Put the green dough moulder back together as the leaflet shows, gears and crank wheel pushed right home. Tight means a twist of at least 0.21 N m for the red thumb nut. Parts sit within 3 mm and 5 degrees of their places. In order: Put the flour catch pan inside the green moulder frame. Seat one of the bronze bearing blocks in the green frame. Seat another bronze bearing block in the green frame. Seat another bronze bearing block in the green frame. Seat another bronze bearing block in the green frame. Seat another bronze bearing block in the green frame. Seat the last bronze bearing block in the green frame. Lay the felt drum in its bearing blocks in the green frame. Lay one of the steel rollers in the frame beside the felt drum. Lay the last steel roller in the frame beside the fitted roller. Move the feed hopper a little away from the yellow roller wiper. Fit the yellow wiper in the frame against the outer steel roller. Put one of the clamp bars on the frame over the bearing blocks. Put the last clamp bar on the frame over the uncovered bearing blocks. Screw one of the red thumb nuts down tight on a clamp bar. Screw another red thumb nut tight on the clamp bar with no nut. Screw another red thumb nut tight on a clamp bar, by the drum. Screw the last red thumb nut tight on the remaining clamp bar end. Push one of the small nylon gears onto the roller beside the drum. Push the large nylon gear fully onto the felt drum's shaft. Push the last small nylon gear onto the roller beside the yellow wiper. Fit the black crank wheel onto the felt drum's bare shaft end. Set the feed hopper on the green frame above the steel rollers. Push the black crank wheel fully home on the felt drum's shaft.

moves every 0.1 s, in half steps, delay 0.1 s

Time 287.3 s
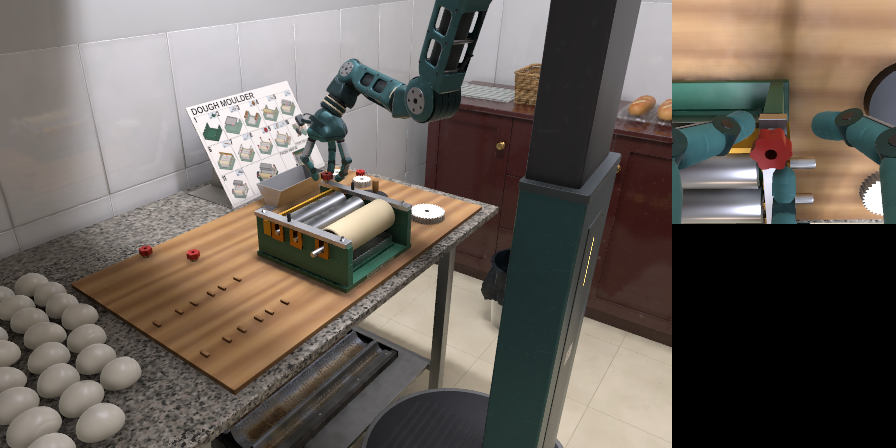C526 R493625571500600499594500534045t500469652i527516652m473516652e547567522

hold
Rt500499500
hold
hold
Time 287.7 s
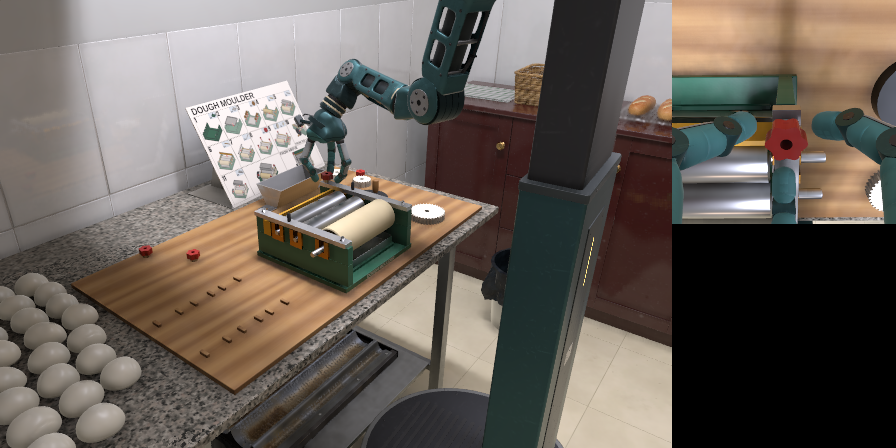C526 R493625569500600500594500534046t500469652i527516652m473516652e548567521

hold
R500500502
hold
hold
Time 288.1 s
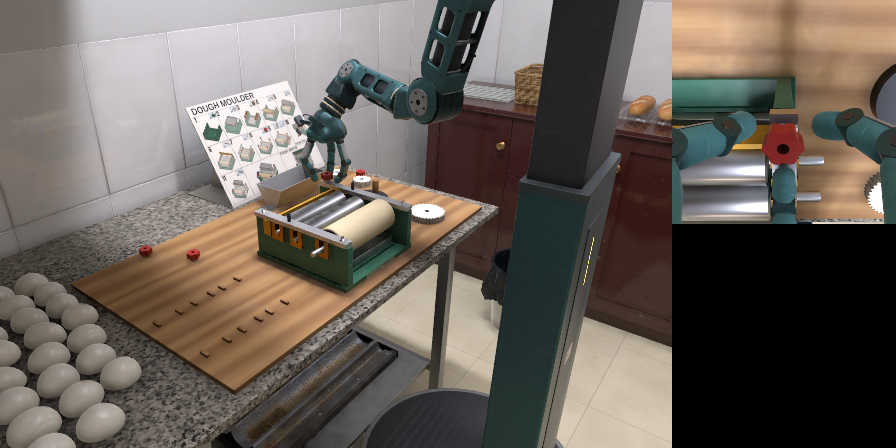C526 R493625570500600500594500534046t500468652i527516652m473516652e548567522

R482500499500498500500
R468500494
R481500475500496500500
R507500460
